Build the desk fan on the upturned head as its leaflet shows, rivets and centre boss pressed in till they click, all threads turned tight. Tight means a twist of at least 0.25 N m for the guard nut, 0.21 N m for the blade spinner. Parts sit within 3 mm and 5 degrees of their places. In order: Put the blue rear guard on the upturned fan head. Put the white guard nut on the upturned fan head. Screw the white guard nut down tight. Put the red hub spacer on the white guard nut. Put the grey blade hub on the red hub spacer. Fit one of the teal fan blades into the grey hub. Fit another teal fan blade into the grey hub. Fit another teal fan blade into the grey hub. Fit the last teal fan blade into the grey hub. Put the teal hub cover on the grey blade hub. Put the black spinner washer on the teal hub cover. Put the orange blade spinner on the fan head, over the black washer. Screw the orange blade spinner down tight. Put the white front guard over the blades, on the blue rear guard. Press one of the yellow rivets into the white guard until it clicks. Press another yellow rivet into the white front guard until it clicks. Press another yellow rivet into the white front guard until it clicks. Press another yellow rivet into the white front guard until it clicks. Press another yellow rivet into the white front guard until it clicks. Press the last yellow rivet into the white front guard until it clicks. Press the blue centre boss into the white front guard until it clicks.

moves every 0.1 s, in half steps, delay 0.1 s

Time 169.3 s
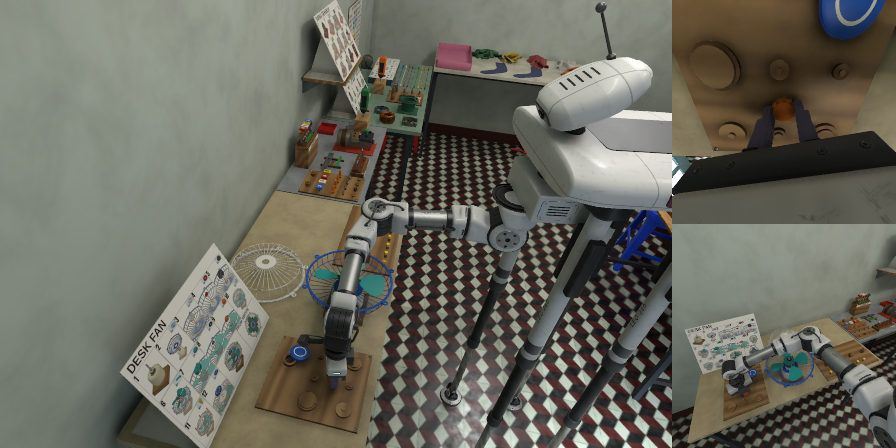C537 R512760418499600501497499600028e540686502

R501442506
R503428513
R503416528
R506410546
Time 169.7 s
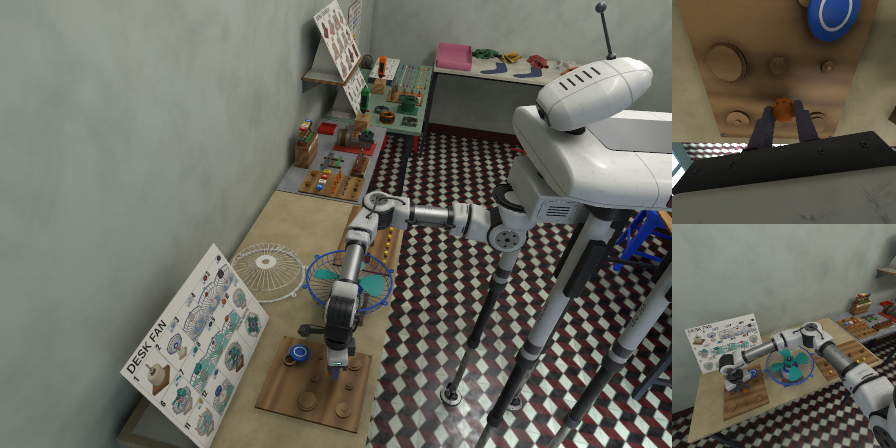C537 R513749420499600500497499600028e540681504

R509414562e518462564
R513422573
R512432583500500497500
R513438588
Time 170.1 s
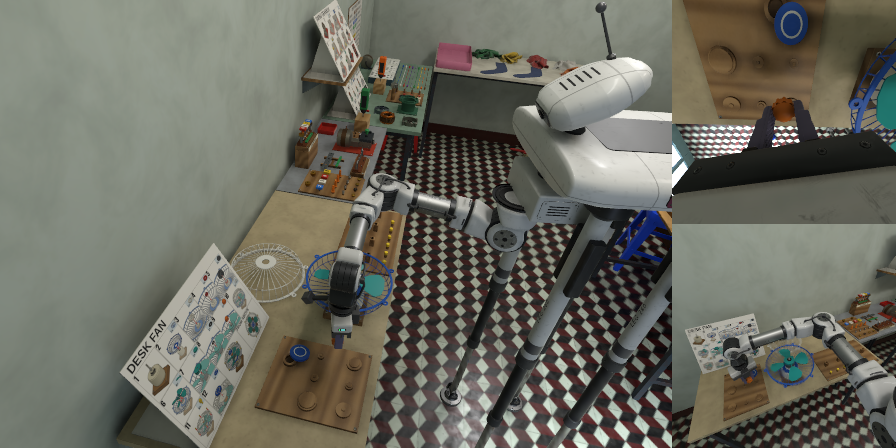C537 R515730434498600500496500600028e545670521

R513444594
R515452598498500499500
R515460601
R517466602
